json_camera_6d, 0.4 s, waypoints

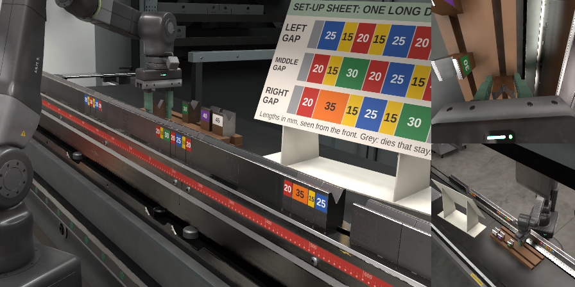R -148 -75 1425, -3 97 25, -83 12 -55, 45. Base. Camera 339, 3 -97 -25
{"arm": {"position": [-0.148, -0.075, 1.425], "rotation": [0.560, 0.223, -0.798, -0.828, 0.121, -0.548], "gripper": 0.045}, "base": [0.000, 0.000, 0.000]}

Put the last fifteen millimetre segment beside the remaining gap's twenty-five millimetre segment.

{"arm": {"position": [-0.148, -0.081, 1.423], "rotation": [0.560, 0.223, -0.798, -0.828, 0.121, -0.548], "gripper": 0.000}, "base": [0.000, 0.000, 0.000]}
